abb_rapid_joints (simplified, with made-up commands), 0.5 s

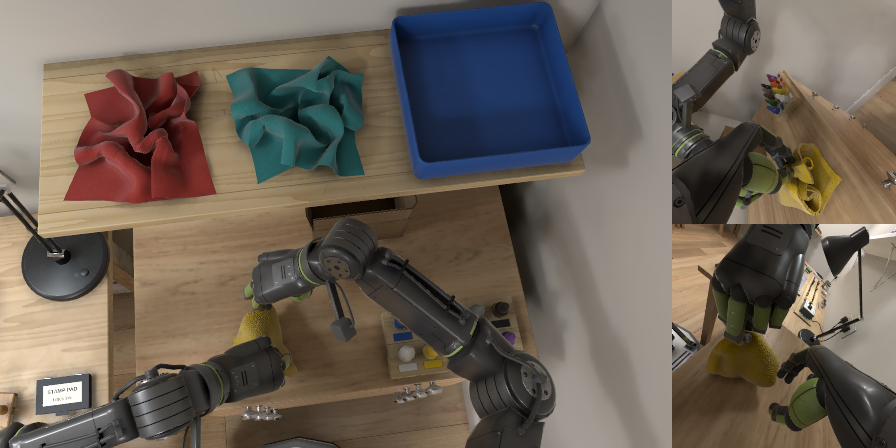R joints 53 36 -49 94 84 -78 -41, 479 -112 104, 1 -1 -100, 9 100 -1, 36, tips 15 21 124, 24 72 125, 7 72 125, -10 40 66, -21 39 59. L joints 57 23 -69 118 54 -69 -14, 382 -62 117, 32 -3 -95, 5 100 -1, 0, tips 15 -39 124, 25 -53 126, 6 -56 124, -10 -43 56, -22 -42 51. Torso joints 470. Base. Camera 277 -144 1044, 31 -8 -95, -22 -98 1
T_ROB_R: MoveAbsJ [52.7,36.0,-49.0,93.8,84.1,-78.5,-41.5], v10, fine, tool0;
T_ROB_R: g_MoveTo 36.3;
T_ROB_R: Set_thumb [14.7,21.1,124.4];
T_ROB_R: Set_index [23.7,72.5,125.4];
T_ROB_R: Set_middle [6.6,72.3,125.2];
T_ROB_R: Set_ring [-9.9,40.5,66.2];
T_ROB_R: Set_little [-21.4,39.4,59.1];
T_ROB_L: MoveAbsJ [57.0,22.9,-69.3,118.1,54.2,-68.7,-13.7], v10, fine, tool0;
T_ROB_L: g_MoveTo 0.3;
T_ROB_L: Set_thumb [14.5,-39.4,124.1];
T_ROB_L: Set_index [24.8,-53.2,125.6];
T_ROB_L: Set_middle [6.3,-56.1,123.8];
T_ROB_L: Set_ring [-10.0,-43.0,55.9];
T_ROB_L: Set_little [-21.8,-41.7,51.0];
Set_torso [469.6];
Set_base [0.0,0.0,0.0];

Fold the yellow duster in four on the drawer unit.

T_ROB_R: MoveAbsJ [51.9,37.3,-48.1,94.3,84.4,-77.8,-41.3], v20, fine, tool0;
T_ROB_R: g_MoveTo 36.1;
T_ROB_R: Set_thumb [14.8,21.2,124.4];
T_ROB_R: Set_index [23.6,72.9,125.4];
T_ROB_R: Set_middle [6.6,72.2,125.1];
T_ROB_R: Set_ring [-9.9,40.6,66.2];
T_ROB_R: Set_little [-21.1,39.3,59.1];
T_ROB_L: g_MoveTo 0.0;
T_ROB_L: Set_thumb [18.7,-68.5,110.2];
T_ROB_L: Set_index [20.3,-39.5,119.2];
T_ROB_L: Set_middle [5.5,-45.6,118.8];
T_ROB_L: Set_ring [-10.1,-43.3,55.7];
T_ROB_L: Set_little [-21.1,-40.9,51.2];
